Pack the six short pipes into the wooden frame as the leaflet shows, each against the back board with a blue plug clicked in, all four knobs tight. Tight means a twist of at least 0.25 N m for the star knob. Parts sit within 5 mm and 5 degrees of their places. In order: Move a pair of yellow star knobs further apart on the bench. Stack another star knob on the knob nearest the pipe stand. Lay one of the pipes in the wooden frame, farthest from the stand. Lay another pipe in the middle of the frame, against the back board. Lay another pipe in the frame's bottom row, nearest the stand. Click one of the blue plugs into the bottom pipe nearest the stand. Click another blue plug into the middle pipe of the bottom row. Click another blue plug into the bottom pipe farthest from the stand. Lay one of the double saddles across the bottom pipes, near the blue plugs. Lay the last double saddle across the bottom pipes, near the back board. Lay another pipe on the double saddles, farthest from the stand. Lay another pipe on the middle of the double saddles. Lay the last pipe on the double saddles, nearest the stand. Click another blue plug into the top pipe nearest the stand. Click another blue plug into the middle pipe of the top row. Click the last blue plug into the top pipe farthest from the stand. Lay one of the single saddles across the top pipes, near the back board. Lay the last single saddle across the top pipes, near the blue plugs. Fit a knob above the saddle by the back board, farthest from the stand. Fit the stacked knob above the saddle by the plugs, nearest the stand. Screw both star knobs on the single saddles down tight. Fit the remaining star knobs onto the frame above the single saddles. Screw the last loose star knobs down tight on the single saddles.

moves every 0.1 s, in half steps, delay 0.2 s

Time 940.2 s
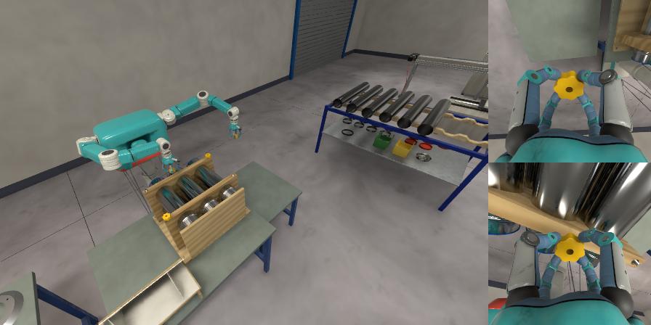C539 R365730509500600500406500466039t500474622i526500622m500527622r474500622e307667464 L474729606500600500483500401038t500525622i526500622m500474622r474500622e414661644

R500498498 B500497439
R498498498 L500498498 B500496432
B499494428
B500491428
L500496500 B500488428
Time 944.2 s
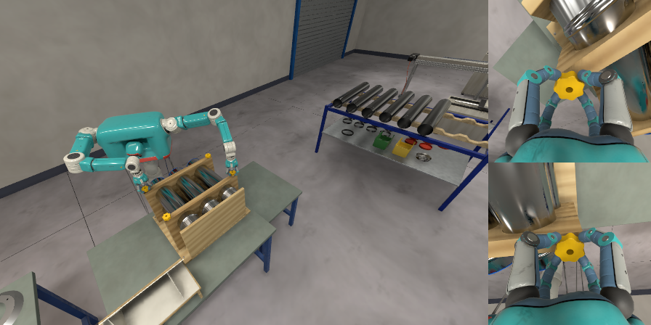C539 R328739478500600500401500516039t500474622i526500622m500527622r474500622e257673469 L470739508501600500437500422037t500525622i526500622m500474622r474500622e444664572

hold
hold
L498506502
L498502502
L497502504
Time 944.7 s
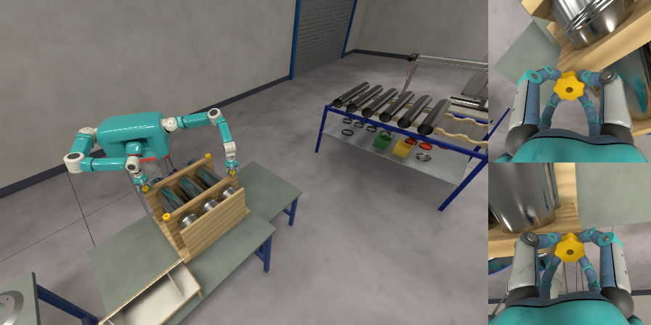C539 R328739478500600500401500516039t500474622i526500622m500527622r474500622e257673469 L470739508501600500437500422037t500525622i526500622m500474622r474500622e444664572

L495502505
Ri467501481m501465479r532501482 L496502502
Ri467501481m501465479r532501482 L498502498
Ri467501481m501465479r532501483 L500502496
Ri466501481m501465479r532501483 L501502496
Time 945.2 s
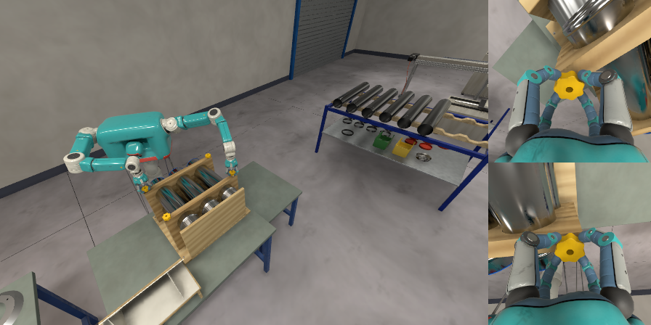C539 R328739478500600500401500516039t500475622i526500622m500527622r474500622e257673469 L469738508501600500437500423038t500525622i526500622m500474622r474500622e444664572

Ri466501481m501465479r532501483 L503502496
Ri467501480m501465479r532501482 L506502497
Ri467501480r532501482 L506502499
Ri467501481m501465479r532501483 L506502501
Ri467501481m501465479r532501482 L504502503
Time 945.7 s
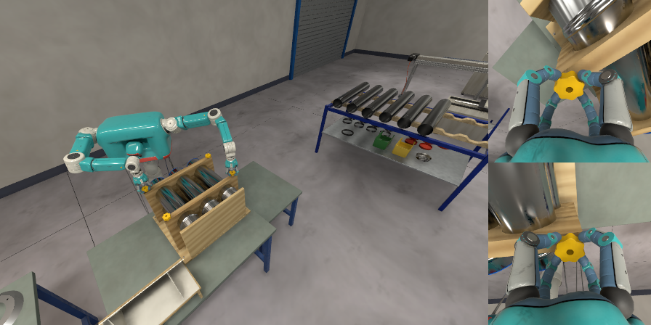C539 R328739478500600500401500516039t500474622i526500622m500527622r474500622e257673469 L470738507500600500437500422038t500525622i525500622m500474622r474500622e444665571

Ri467501481m501465479r532501482 L503502506
Ri467501481m501465479r532501482 L501502508
Ri467501481m501465479r532501482 L499502508
Ri467501481m501465479r532501482
Ri467501481m501465479r532501483 L496498502
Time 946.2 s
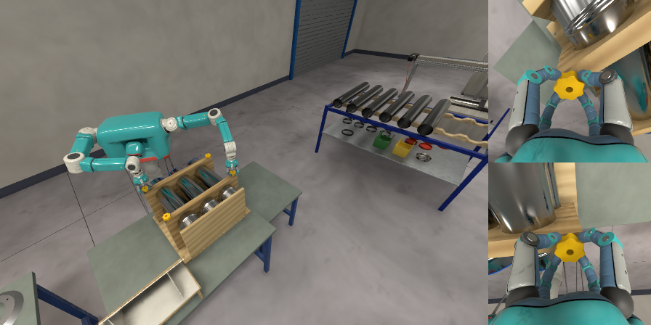C539 R328740478500600500401500516039t500475622i526500622m500527622r474500622e257673469 L470739508500600500437500423038t500525622i526500622m500474622r474500622e444664572

Ri467501481m501465479r532502483 L494498501
Ri467502481m501465479r532502482 L494498499
Rt500523488i467502481m501465478r532502482 L496500497
Ri467502481m501465478r532502482 L498502496
Ri467502481r532502483 L500504498
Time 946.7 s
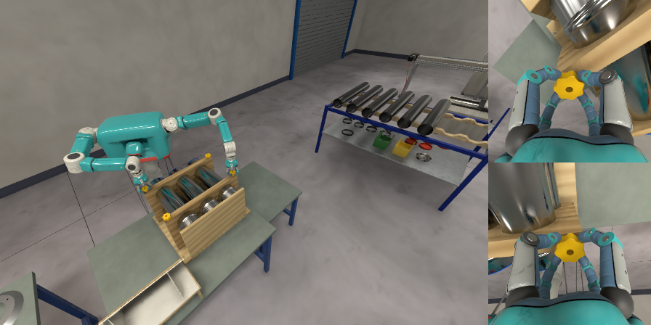C539 R328740478499600500401499516039t500475622i526500622m500527622r474500622e257673469 L470739508501600500437501422038t500525622i526500622m500474622r474500622e444664572

Ri467502481m501465479r532502483 L500506498
Ri467502481m501465479r532502483
Ri467502481m501465479r532502483
Ri467502481r532502483
Ri467502481r532502483
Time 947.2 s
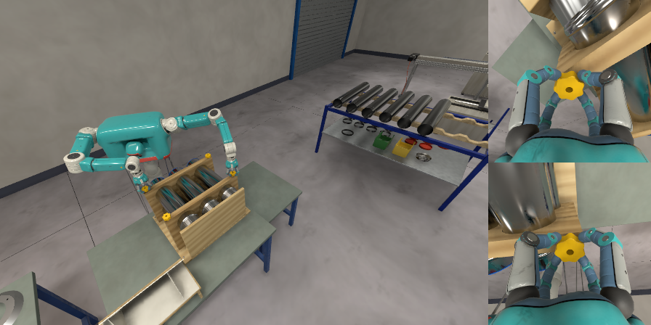C539 R328740478500600500401500516039t500475622i526500622m500527622r474500622e257673469 L470740508500600500437501422038t500525622i526500622m500474622r474500622e444665572

Ri467502481r532502483
Ri467502481m501465478r532502482 L498500498
R500502500500508500500i467502481m501465478r532502482 L500500500500502500500
R500502500500544500500i467502481r532502483 L500500500500516500500
R500502500500584500500i467502481m501465479r532502483e504494501 L500500500500530500500
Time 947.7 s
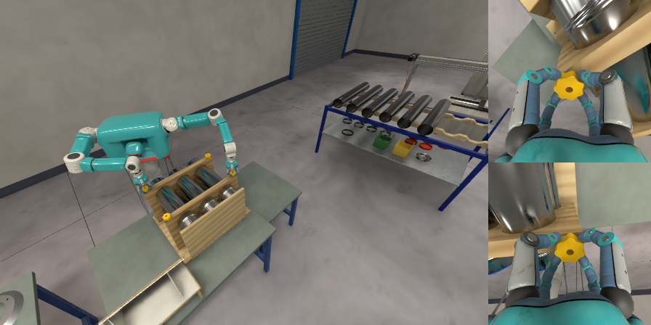C539 R328740478500600500401500517039t500475622i526500622m500527622r474500622e257673469 L470740508500600500437500423038t500525622i526500622m500474622r474500622e444665572

R500502500500604500500i467502481m501465479r532502483 L500500500500536500500
R500502502498608500500i467502481m501465479r532502483 L500500500500536500500
R500502502500608500500i467502481m501465479r532502483 L500500500500536500500
R500502502500606500500i467502481m501465479r532502483 L500500500500536500500
R500502502500608502500i467502481m501465479r532502483e502494502 L500498500500538500500
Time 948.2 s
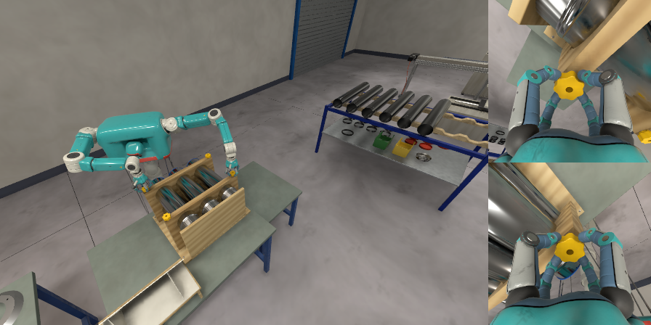C539 R328740478500600500446500584039t500474622i526500622m500526622r474500622e257672469 L470740508500600500418500443038t500525622i526500622m500474622r474500622e444665572

R502502502500608502500i467502481m501465479r532502483 L500500500500538500500
R502502502500608500500i467502481m501465479r532502483 L500500500500536500500
R500502502500606500500i467502481m501465479r532502483 L500498500500536500500
R502502502500606500500i467502481m501466479r532502483e504494501 L500498500500536500500
R502502502500608500500i467502481m501466479r532502483 L500500500498536500500
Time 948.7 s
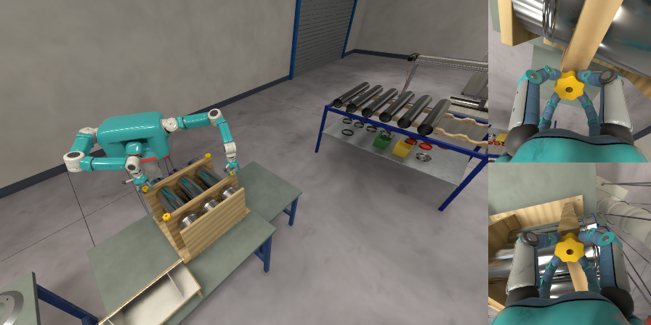C539 R328740478500600500551500586039t500474622i526500622m500526622r474500622e257671469 L470740508500600501402500479038t500525622i526500622m500474622r474500622e444665572

R502500502498608500500i467502481m501466479r532502483 L500500500498536500500
R502500502500608500500i467502481m501466479r532502483 L500498500500536500500
R502500502500608500500i467502481m501466479r532502482e502492502 L500498500500536500500
R502500502500608500500i467502481m501466479r532502482 L500498500500536500500
R502500502500606500500i467502481m501466479r532502482 L500498500500536500500
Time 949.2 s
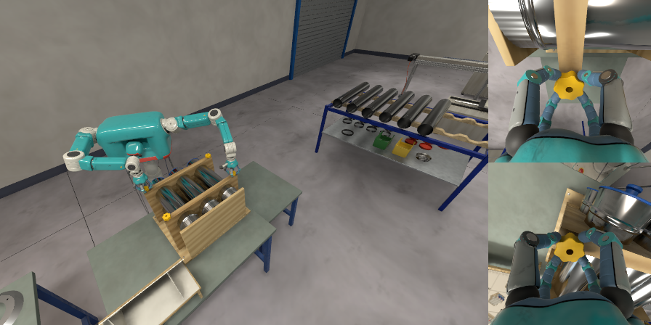C539 R328740478500600500599500512039t500474622i526500622m500526622r474500622e258669469 L470740508500600500401500510038t500525622i525500622m500474622r474500622e444665572

R502500502500606500500i467502481m501466479r532502482e502492502 L500498498500536500500
R502500502498608500500i467502481m501466479r532502482 L500498498500536500500
R502500502498608500500i467502481m501466479r532502482 L500498498498536500500
R502500502500608500500i467502481m501466479r532502482 L500498498498536500500
R502500500500608500500i467502481m501466479r532502482e506490503 L500498498500536500500
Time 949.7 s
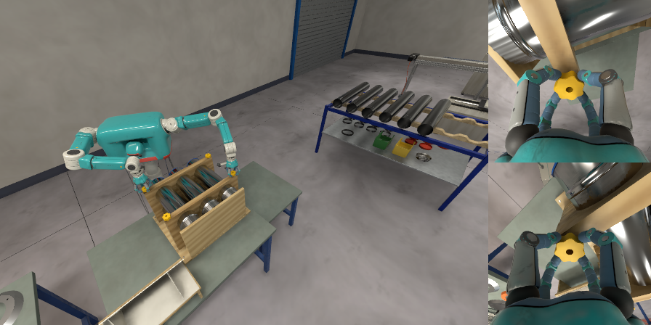C539 R328740478499600500563500422039t500474622i526500622m500526622r474500622e258667470 L470740508500600501410500543038t500525622i525500622m500474622r474500622e444666572

R502500502500608500500i467502481m501466479r532502482 L500498498500536500500
R502500502498608498500i467502481m501466479r532502482 L500498498498536500500
R502500500498608500500i467502481m501466479r532502482 L500498498498536500500
R502500500500606500500i467502481m501466479r532502482e504488503 L500498498500536500500
R502500500500606500500i467502481m501466479r532502482 L500498498500536500500
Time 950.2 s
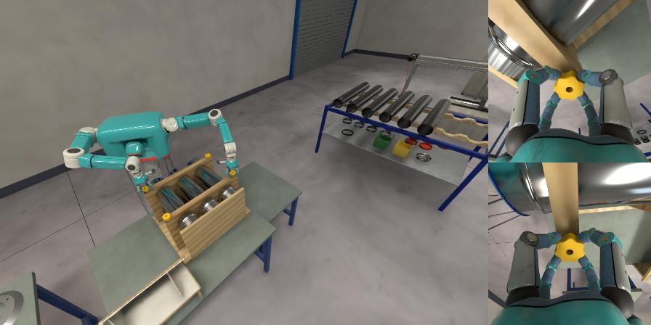C539 R328740478500600500467500406039t500474622i526500622m500526622r474500622e259665470 L470740508500600500430500572038t500525622i525500622m500474622r474500622e444666572

R500500500498600500500i467502481m501466479r532502482 L500498498498534500500
R500500500498564500500i467502481m501466479r532502482 L500498498498520500500
Ri467502481m501466479r532502482
Ri467502481m501466479r532502482
Ri467502481m501466479r532502482 L500498498500500500500
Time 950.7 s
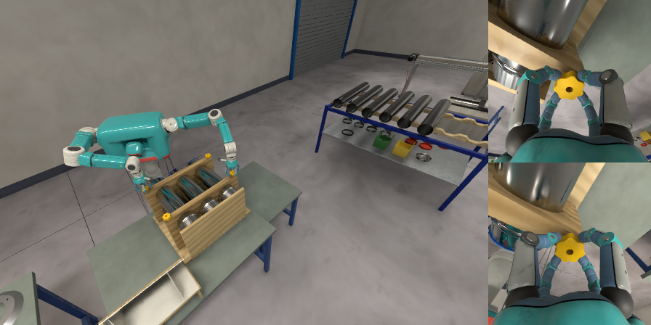C539 R328740478500600500410500456039t500474622i526500622m500526622r474500622e259662471 L470740508500600500451500587038t500525622i525500622m500474622r474500622e444666572

Ri467502481m501466479r532502482
Rt500518491i474501487m501473486r525501488 Lt500481490i474500487m500527486r527500486
Rt500506498i490501497m500490497r509501497 Lt500493498i490500497m500510497r510500497
Rt500499500i501500500m500501500r499500500 Lt500501500i501500500m500499500r499500500
Rt500498500i502500500m500502500r498500500 Lt500502500i502500500m500498500r498500500
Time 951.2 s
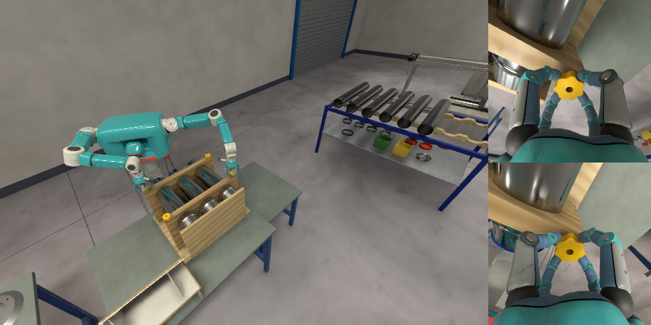C539 R328740478500600500410500456039t500474622i526500622m500527622r474500622e259662471 L470740508500600501452500588038t500525622i526500622m500474622r474500622e444666572

Rt500497500i503500500m500503500r498500500 Lt500503500i503500500m500497500r498500500
Rt500496500i503500500m500503500r497500500 Lt500503500i504500500m500496500r497500500
R500498502i503500500m500503500r497500500 Lt500506500i506500500m500495500r494500500
Rt500499500m500502500 Lt500506500r494500500
R500496502t500499500i502500500m500502500r497500500 Lt500504500m500497500r496500500
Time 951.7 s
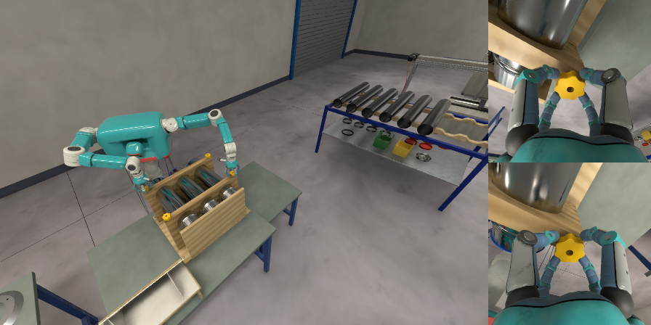C539 R328740478500600500410500456049t500469622i531500622m500531622r469500622e260663471 L470740508500600500452500587049t500531623i531500622m500469622r469500623e444666572

Rt500498501i502500501m500502501 Li502500501m500498501
Ri502500501r498500501
Rt500498501i502500501m500502501r498500501
R500496502500494500500m500501500 L500498502500492500500
R500496502500454500500t500499500e500500500 L500498502500454500500
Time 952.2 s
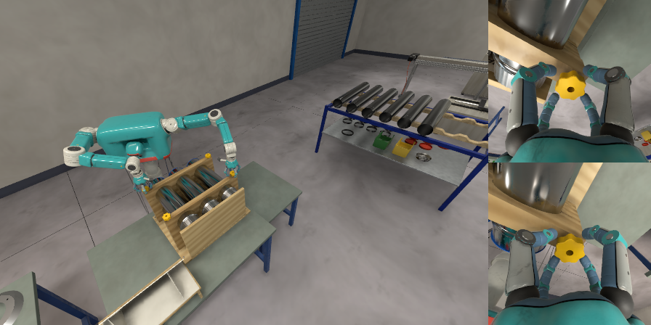C539 R328740478500600500410500456054t500466623i534500623m500534623r466500623e260662471 L470740508500600500451500587056t500535623i535500623m500465623r465500623e444666572

R500498502502414500500 L498498502500412500500
R498498502502396500500 L498496500500394500500
R498498500500392500500 L500496502500392500500
R500498500500390500500e498506498 L500498502500392500500e498492498
R500498502502390500500 L500498502500390500500
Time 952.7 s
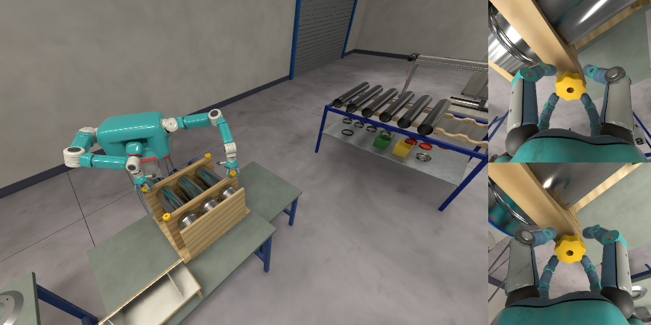C539 R328740478500600500464500407055t500466623i534500623m500534623r465500623e259665470 L470740508500600500404500530056t500535623i535500623m500465623r465500623e444666572

R500498502502392500500 L498496502500390500500
R498498500500392500500 L498498502500392500500
R500496502500390498500e496502499 L498498502500392500500
R500498502500392500500 L500498502500390500500
R500498502500392500500 L500498500500390500500
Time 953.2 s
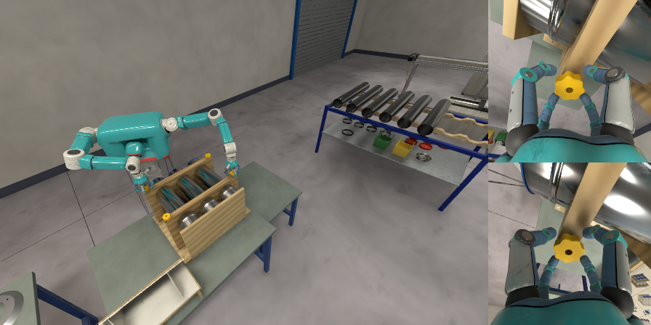C539 R328740478500600500563500422055t500465623i534500623m500534623r465500623e258667469 L470740508500600500426500433056t500535623i535500623m500465623r465500623e444665572

R498498502502390500500 L500498500500390500500
R498496500500390500500 L498496502500390500500
R500498500500392500500e500502500 L498496502500392500500
R500498502500392500500 L500498502500392500500
R500498502500392500500 L500498502500390500500
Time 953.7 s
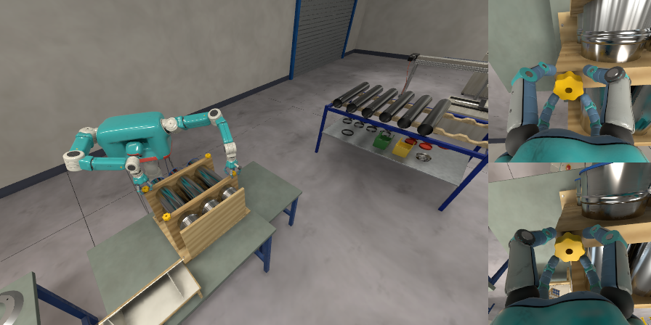C539 R328740478500600500599500515055t500465623i534500623m500534623r465500623e258669469 L470740508500600500521500402056t500535623i535500623m500465623r465500623e444664572

R498498502500392500500 L500498502500390500500
R500496502500390500500e500504500 L498498500500392500500
R500496502500390500500 L498498502500392500500
R500498502500392500500 L500498502500390500500
R498498502502392500500e500500500 L500496502500390500500
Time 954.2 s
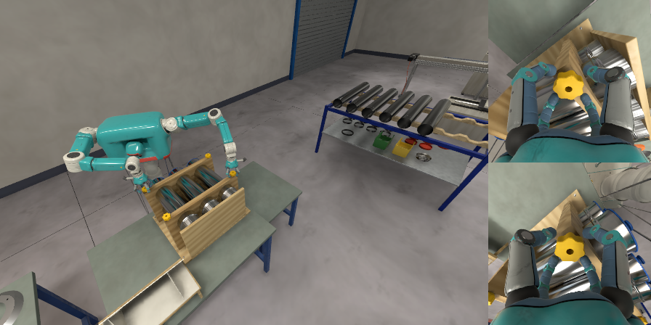C539 R328740478500600500537500593055t500465623i534500623m500534623r465500623e257671469 L470740508500600500595500469056t500535623i535500623m500465623r465500623e444664572

R498498502502392500500 L500498500500390500500e499494494
R500498500500392500500 L500498500500390500500
R500498500500390500500 L500496500500392500500
R498498502500390500500 L498498502500392502500
R500496502500392500500 L498498502500390502500
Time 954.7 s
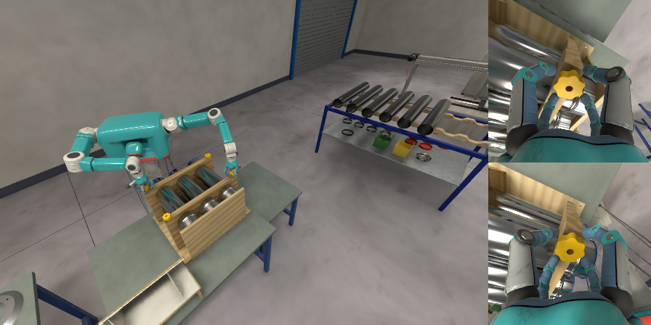C539 R328740478499600500439499579055t500465623i534500623m500534623r465500623e257672469 L470740508501600500574499567056t500535623i535500623m500465623r465500623e443664571

R500496502500392500500e498498500 L500496502500390500500
R500498502502398500500 L500496502500398500500
R500498502500436500500 L500498502500438500500
L498498502500480500500
hold
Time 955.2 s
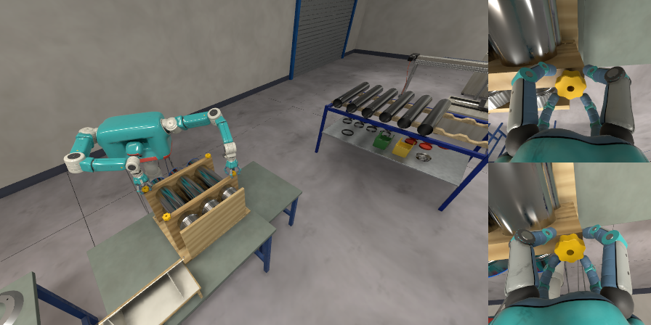C539 R328740478499600500400499505055t500465623i534500623m500534623r465500623e257673469 L470740508500600500497500600056t500535623i535500623m500465623r465500623e443664571

L500498502500500500500
Rt500504500i495500500m500496500r505500500 Lt500497501i496500500m500505500r504500501
Rt500512500i488500500m500488500r512500500 Lt500489501i488500500m500512500r511500501
Rm500488500r512500500 Lt500488500i488500500m500512500r512500500
Rt500503499i494500498m500495498r506500498 Lt500496499i495500499m500505499r505500499
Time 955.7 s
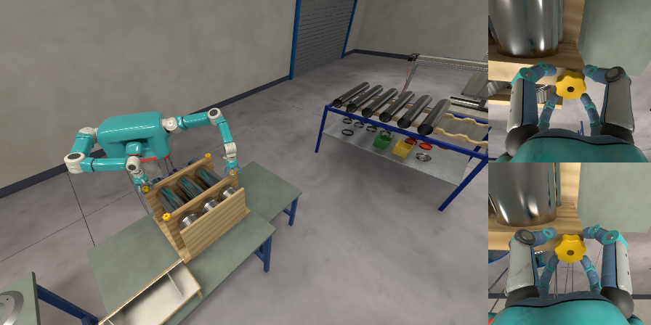C539 R328740478499600500400499501052t500468623i532500623m500533623r467500623e257673469 L470740508500600500493500600052t500533623i533500623m500467623r467500623e443664571

Rt500508495i483500492m500483492r516500492 Lt500489495i485500493m500515493r515500493
Rt500519490i470500483m500470484r529500484 Lt500479489i472500484m500528484r529500484
Rt500524487i465500478m500464478r535500478 Lt500474485i465500478m500534478r535500478
Rt500522488i466500479m500465479r534500479 Lt500474486i466500479m500533479r534500479
R498494502500506500500t500521489 L498494500500508500500t500475487m500533480r533500480
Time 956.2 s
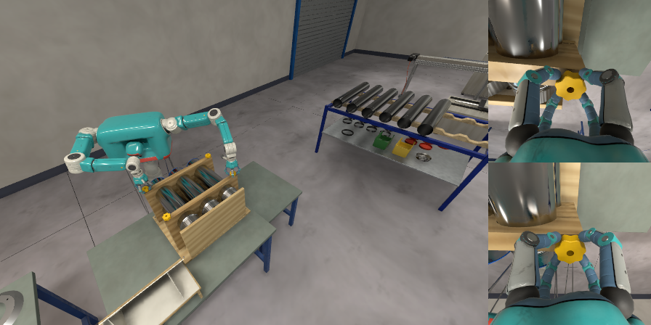C539 R328740478499600500400499501040t500475622i526500622m500528623r473500622e257673469 L470741508500600500493500600038t500527623i526500622m500475622r474500622e443664571

R498494502500546498500r534500480 L498494500500546500500i467500480
R498494502500588498500e500492500 L498494500498586500500
R498494502500604500500m500464479 L500494500498606500500
R498494502500608500500 L500494500498610500500
R498494502498610500500 L500492500498610498500
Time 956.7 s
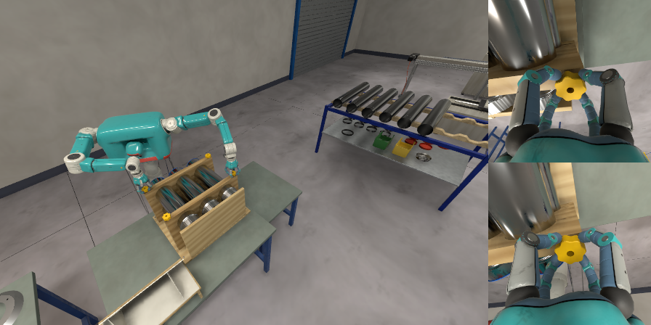C539 R328740478500600500410500544039t500475621i526500622m500528622r474500622e257672469 L470741508500600500536500593038t500527622i525500622m500475622r474500622e444664571

R500494504498610500500 L500492500498610498500
R500494504498608500500e502488502 L500492500498610500500
R500494504500608500500 L500492500500610500500
R500494504500610500500 L500492498498610498500
R500494504498610500500 L500492498498610500500
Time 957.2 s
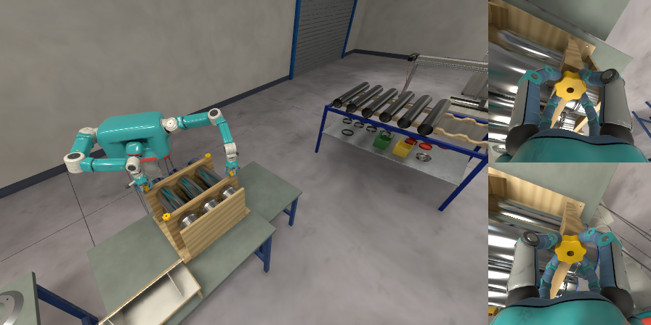C539 R328740478499600500492500600039t500475621i526500622m500528622r474500622e257672469 L470741508500600501599500516038t500527622i526500622m500475622r474500622e444665572

R502494504498608500500e502490502 L500492498498610500500e500494498
R502494504498608500500 L500492498498610500500
R502494504498610498500 L500492498498612500500
R504494503498610498500e502490502 L500492498498612500500
R504492501500608500500 L500492496498610500500
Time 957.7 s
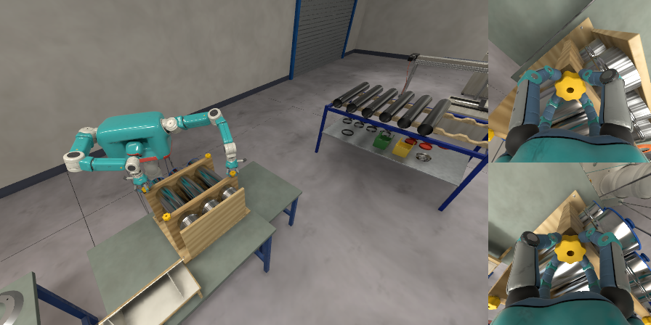C539 R327740478500600500588500548039t500475621i526500622m500528622r474500622e257671469 L470741509500600501555501416038t500527622i526500622m500475622r474500622e444664572

R504492501500608500500 L498492496498610500500
R504494501498610500500 L498492496498610500500
R504492500498610500500e506488503 L498492496498610500500
R502492500500608500500i466501480m500466480r533501480e506484503 L498492498500610502500
R502492500498608498500 L498492498500610502500
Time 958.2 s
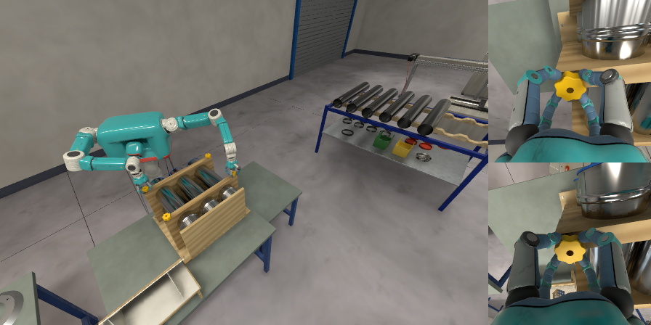C539 R327740478499600500591501458039t500475622i526500622m500527622r474500622e258669469 L471741508501600501465501406038t500527622i525500622m500475622r474500622e444665572

R502492500498610500500 L498492498498610500500
R502492500500610500500 L496492499498612500500
R502492500498610500500e504486503 L496492499500612500500
R502492498498610500500e502482504 L496492499500610500500
R500492498498610500500e504484503 L496492500500610500500
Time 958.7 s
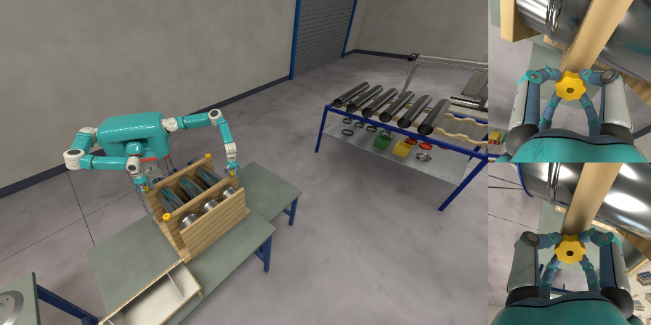C539 R328741478499600500499500400039t500475622i526500622m500528622r474500622e259666470 L471741508501600501400501494038t500527622i525500622m500475622r474500622e444666572

R500492498498610498500e500486502 L498490500500610500500
R500492500498608498500e504486503 L498490500500610500500
R500492500500602500500e504486503 L498490500500602500500e498494500
R500492500500564500500 L498490500500564500500
hold
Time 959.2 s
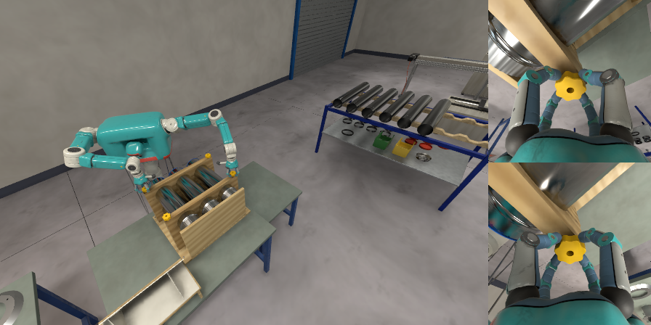C539 R328741478500600500420500440039t500475622i526500622m500528622r474500622e260663471 L471741508500600500436500576038t500527622i525500622m500475622r474500622e444666572

R498492500
R498492500500500500500
Rt500516492i473501486m500472486r527501486 Lt500481491i473501486m500526486r526501487
Rt500506498i490500497m500490497r510500497 L498492500t500493498i490500497m500510497r510500497
R498494500t500499500i501500500m500501500r499500500 Lt500501500i501500500m500499500r499500500
Rt500498500i502500500m500502500r498500500 Lt500502500i502500500m500498500r498500500
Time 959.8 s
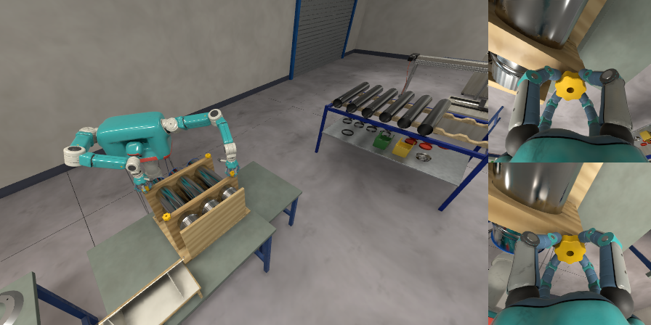C539 R328740478500600500410500457041t500474622i526500623m500529623r472500623e260662471 L470741508500600500451500587039t500528623i526500623m500475623r473500623e444666572

Rt500497500i503500500m500503500r498500500 Lt500503500i503500500m500497500r498500500
Rt500496500i504500500m500503500r497500500 Lt500503500i504500500m500496500r497500500
Rt500495500i505500500m500504500r495500499 Lt500505500i506500500m500493500r495500500
Rt500495501i505500500r496500500 Lt500503500
Li504500500
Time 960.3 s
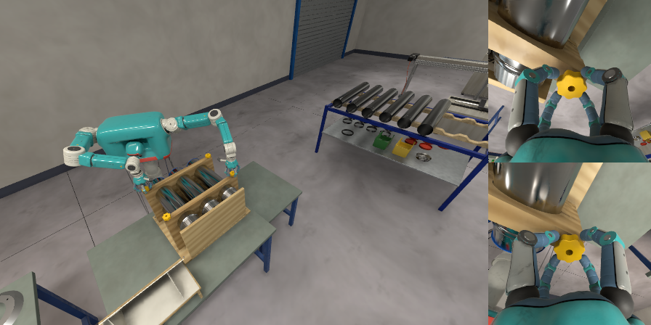C539 R328740478500600500410500457050t500469622i531500623m500533623r468500623e260662471 L470740508501600500451500587049t500533623i531500623m500470623r469500623e444665572

hold
hold
Lm500499500
R500498502500492500500 L500500502500492500500
R500498502500454500500 L500500502500454500500
R500498502500414500500t500499500 L500498502500414500500
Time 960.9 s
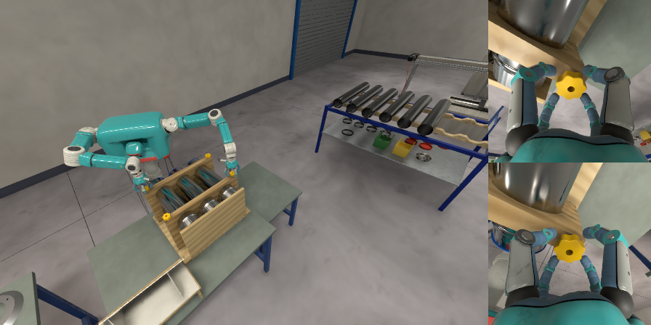C539 R328740478500600500413500450055t500466623i534500623m500535623r466500623e260662471 L470741508500600500444500583055t500534623i534500623m500466623r466500623e444666572

R500498502500396500500 L498496502500396500500
R498498502500392500500e498508498 L498496502500392500500
R498498502502390500500 L500496502498390500500
R500498502502390500500 L500498502500390500500
R500498500500392500500e498508498 L498498502500390500500
